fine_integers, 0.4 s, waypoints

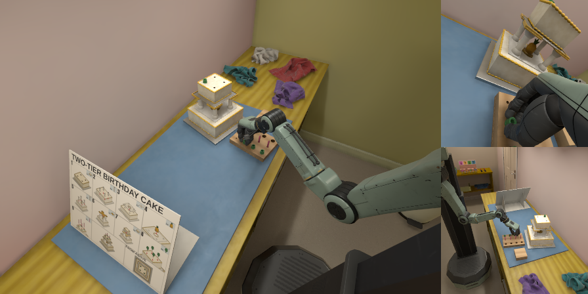R 347 528 60, 3 4 -100, 58 82 5, 9, tips 19 40 148, 31 67 150, 8 69 150, -14 48 79. Base. Camera -300 294 790, 57 32 -75, 49 -87 -1
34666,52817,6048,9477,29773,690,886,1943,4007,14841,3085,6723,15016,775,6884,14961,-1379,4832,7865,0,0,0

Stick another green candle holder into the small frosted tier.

34664,52811,7854,9478,29773,692,0,2040,5284,14469,2905,6050,14807,782,6287,14761,-1375,4820,7284,-4,0,1
